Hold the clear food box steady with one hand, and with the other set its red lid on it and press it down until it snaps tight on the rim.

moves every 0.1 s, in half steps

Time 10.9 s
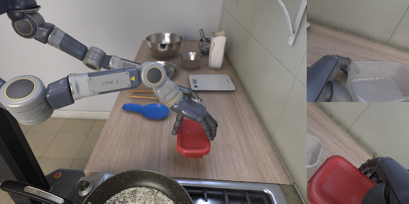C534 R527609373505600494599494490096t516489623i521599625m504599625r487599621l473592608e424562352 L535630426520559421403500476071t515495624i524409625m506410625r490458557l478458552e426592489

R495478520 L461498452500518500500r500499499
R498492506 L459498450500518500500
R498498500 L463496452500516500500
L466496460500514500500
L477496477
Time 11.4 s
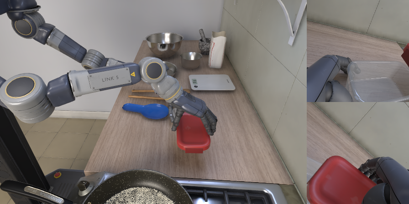C534 R528607374505600494599495491095t515488623i521599624m504599625r487599621l473592608e424561352 L526630414508559420400500490071t515495624i524409625m506410625r490458556l478458551e424594487

L490498493500504500500
hold
L496496502500500500500
L496498502
Rt500514504i500494502m500493501r501497500
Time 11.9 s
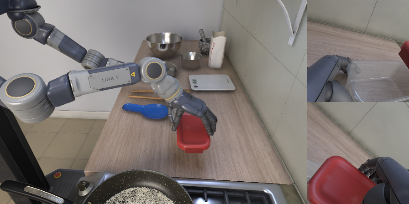C534 R528607374505600494599495491095t515488623i521599625m504599625r487599621l473592608e424561352 L525630414507559420400500491071t515495624i524409625m506410625r490458556l478458551e424595487

hold
R496498504
R497498526502496500500
R495498552504490500500
R496498574504488502500
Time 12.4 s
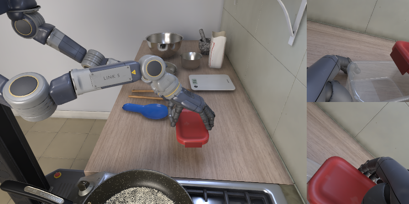C534 R527607382505600496600495496096t515488623i521599625m504599625r488599621l473592608e425562354 L525630414507559420400500491071t515495624i524409625m506410625r490458556l478458551e424595487

R495498584504486502500e514490545
R495502584504486500500
R496508572504488500500
R495520550504490500500
R497526526t500513503i499493501r500497501
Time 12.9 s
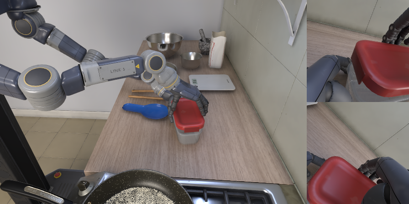C534 R527611400504600500600496507096t515488623i521599625m504599625r488599621l473592608e427562364 L525630414507559420400500491071t515495624i524409625m506410625r490458556l478458551e424594487

R495518510502498500500
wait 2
Ri500494501m500494500r500499500
hold
R496502500496500500500
R494508500490498499500
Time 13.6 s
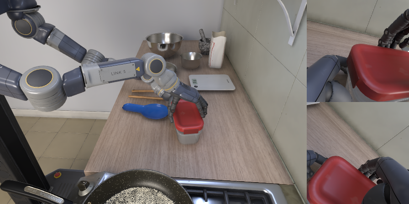C534 R527613401504600499600496507095t516488623i521599625m504598625r487599622l473592608e427563366 L525630414507559420400500491071t515495624i524409625m506410625r490458556l478458551e424594487

R494512500488496499500
R496516500 Lt502487500i499508501r500499499
R496518500
R494520498t498513503
R496518498
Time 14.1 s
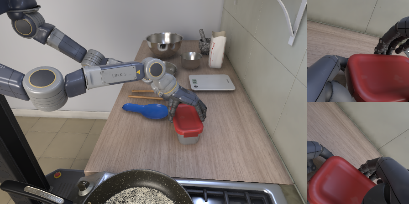C534 R527618401504600494599497509096t515488623i521599625m504598625r487599622l473592608e427564367 L525630414507559420400500491071t516495624i523409626m506410625r490457556l478458551e424594487

R496520498
R496524498
hold
hold
R496508498500502502500
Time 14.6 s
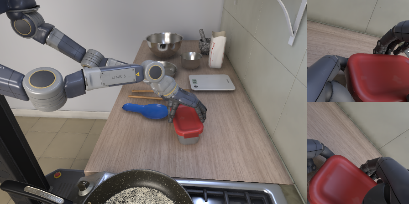C534 R527619401505600494599495510096t514487622i521598625m504598625r487598622l473593608e427565368 L525630414508559420400500491071t516495624i523408626m506410625r490457556l478458551e424594486

R498502500500504502500
R502502500t501514504
R504502500502502502500
R502504498
R500506498
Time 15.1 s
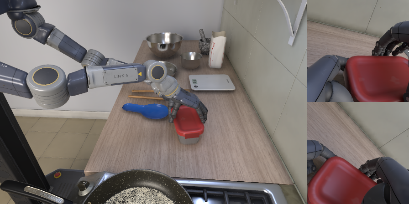C534 R528620401503600494600497508096t514485622i521597625m504597625r488598622l473593608e428564371 L526630414508559420400500491071t515495624i524408626m506409625r490457556l478458551e424594487

R494510498
R490512497t503516505i500495501m500496500l499500500
R490510497
hold
hold
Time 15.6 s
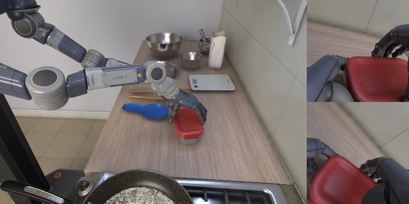C534 R528620401504600494600497508096t514485622i521599625m504598625r487599622l472593608e427565370 L525630414508559420400500491071t515494624i524408626m506409625r490457556l478458551e424594487

R494512498t503521505i500491501m500493500
R494516498t503535506i500484502m500489500r500497500
R494526498t504550503i500476502m500485500r500495501
R494538498i499475502m500484500r500494501
R494552498t502551502i499474501m500483499r500493501
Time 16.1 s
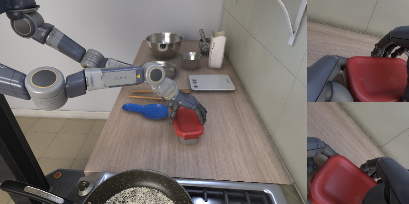C534 R527621401505600495600496508094t514489623i521598625m504598625r487599621l472593608e427566370 L525630414508559420400500490071t515493625i523406625m506408625r490457556l478458551e424594486

R496562496 Lt501490500m501508500
R494562496
R494562494
L502498496
hold
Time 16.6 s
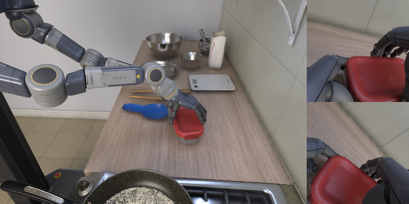C534 R528622402505600494600495508094t512489623i520597625m503598625r487598621l472593608e427566373 L525630414508559420400500490071t515492625i523405625m506407626r490457556l478458551e425594486

R494558494t504546503i500477502m501486500
R494540494t504539504i500481502m501488500r501495501 L502498498
R494518494t503534505i500483502m501489500r501496501
R494500496t503530505i500485502m501489500
R494486496t503528505i500486502m501490500r500497500e501492484
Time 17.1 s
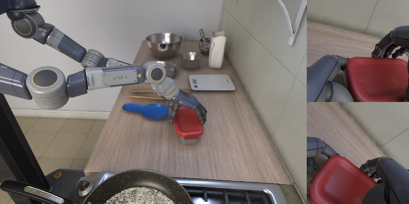C534 R527621401503600494600497508095t514488623i521598625m504598625r487599622l472593608e427566371 L526630414507559420400500491071t515495625i524409626m506410626r490457556l478458551e425594486

R494484498t502527505i500487502m500490500r500498500
Rt500525505m500490500
Rt499524504i500487502r500497501 L492498502
Rt498524505m500491500
R498496500t499518504i500491501m500493500r500498500l501499500
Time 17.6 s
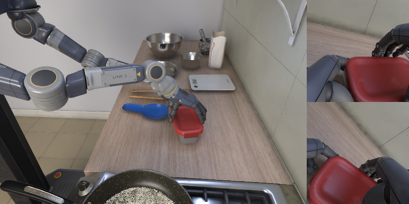C534 R527620401504600494600497507096t514487623i521599625m504599625r487599622l472593608e427565369 L525629414507559419400500491071t516495625i524409626m507410626r490457556l478458551e424594487

R498502500t500505502i500497501m500498500r500499500l500499500 Lt499487500
R498506500t501499500i500501500m500501500r500501500l500501500
R496504498t500499499i500502500m500502500r500503500l500502499
Rt500499499i500503500m500504500r500504500l500504499
Rt500498499i500504500m500505500r500505500l500504498
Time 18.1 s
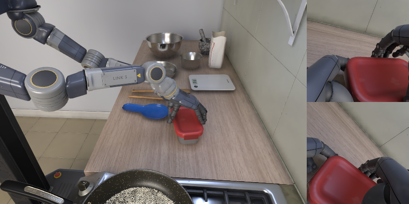C534 R527620401504600494600496507096t515482620i521603625m504602625r487603622l473594607e427565369 L525630414507559420400500491071t516495625i524409626m506410626r490457556l478458551e424594487

R496496500t500491495i500513494m500514495r500513495l499514493
R496472500t502487491i500514492m500514493l499521487
R494442500t500493495i500510494r500510494 L500496502
R490420495t500501500r500505497 L511496517500494500500e508490502
R486412491l500502498 L524496533500488500500e510486503
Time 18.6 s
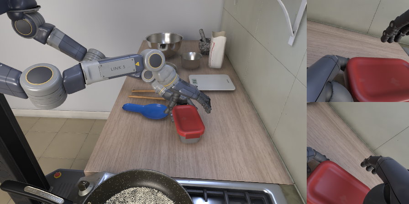C534 R527607400504600494600496507096t515474616i521616618m504617618r487617615l472615594e428561366 L528630416509559420401499488070t515495625i524409626m506410626r490457556l478458551e425594487

R475414479 L532498542500486498500e510486499
R464422466t500502500 L532498540500486498500
R460440462e489482445 L528498536500486500500
R466458466e488484455 L522496529500488500500
R479480481 L511496519
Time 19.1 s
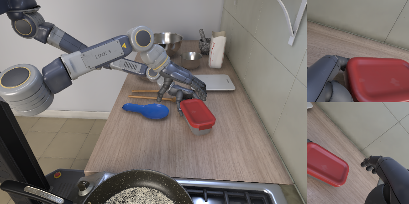C534 R519591392505600494600496507096t515477617i521616618m504617618r487618615l472615594e425555352 L536630426519559421403500476070t515495625i524409626m506410626r490457556l478458551e427590487

R490492493
R496498502
Lt501487500i499508500m500505500
hold
hold
hold
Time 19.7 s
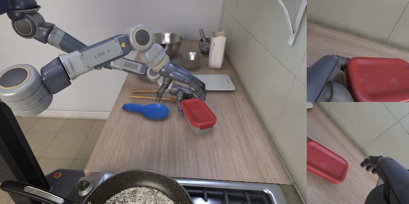C534 R518591392504600494600496507096t515477617i521616618m504617618r487618615l472615594e425555351 L537630426519559422403500476071t515495625i523409626m506410626r490457556l478458551e428590487

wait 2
Lt501494500i500504500m500503500
Lt499500500i500501500m500501500
Lt500501500i500499500m500498500
L494496500t500502500i500497500m500497500
Lt500503500i500496500m500496500
Lt500508500i500492500m500492500r500501502l500501501
Lt500514499i500492500m500487500r500503503l500500503
Li500494500r500502506l500501503
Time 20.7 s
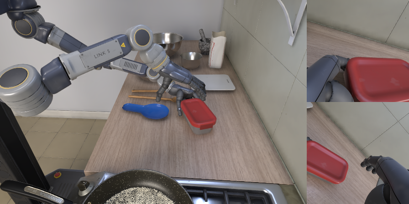C534 R518591392504600494600496507096t515477617i521616618m504617618r487618615l472615594e425555351 L536630426519559421403500476092t515506624i524399625m506400626r490458558l478459552e428590487

Li500496499r500501504l501503504
Ll501502504
Lr500500502l501501503
Lr500500502
Lr500500502l500500502
Lr500500502
Lr500500502
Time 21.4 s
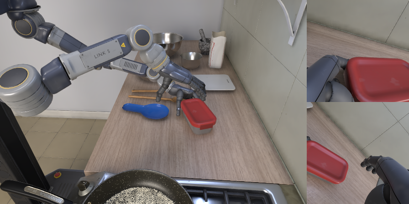C534 R518591392504600494600496507096t515477617i521616618m504617618r487618615l472615594e425555351 L536630426519559421403500476096t515512623i524395624m506394626r490460564l479461559e428590487

Lr500500502
hold
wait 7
L491486514
L486468537
L481452561
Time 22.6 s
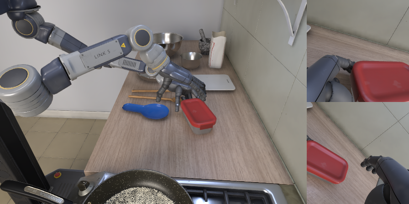C534 R519591392504600495600496507096t515477617i521616618m504617618r487618615l472615594e425555351 L535626432519559422403500476096t515512623i524395624m506394626r490460566l479461559e426591492

L478442577
L476442575500500500500
L478450563
L486466541
L493484518
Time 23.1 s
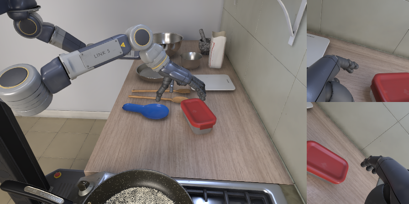C534 R518591392504600494600496507096t515477617i521616618m504617618r487618615l472615594e425555351 L531614448519559422403500476096t515512623i524395624m506394626r490460566l479461559e420593506

hold
hold
hold
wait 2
L500498498
hold
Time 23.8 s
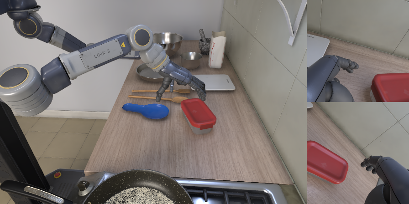C534 R518591392504600494600496507096t515477617i521616618m504617618r487618615l472615594e425555351 L531614448519559422403500476096t515512623i524395624m506394626r490460566l479461559e421593506

hold
hold
hold
hold
hold
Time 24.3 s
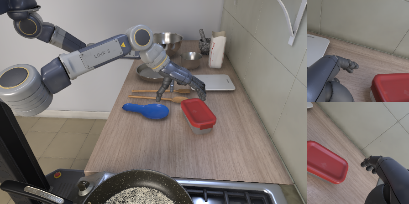C534 R518591392504600494600496507096t515477617i521616618m504617618r487618615l472615594e425555351 L531614448519559422403500476096t515512623i524395624m506394626r490460566l479461559e421593506

hold
hold
hold
hold
hold
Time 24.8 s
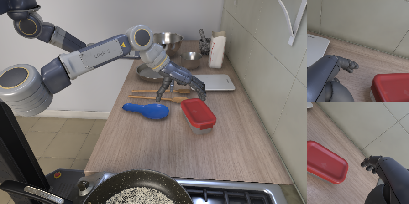C534 R518591392504600494600496507096t515477617i521616618m504617618r487618615l472615594e425555351 L531614448519559422403500476096t515512623i524395624m506394626r490460566l479461559e421593506

done
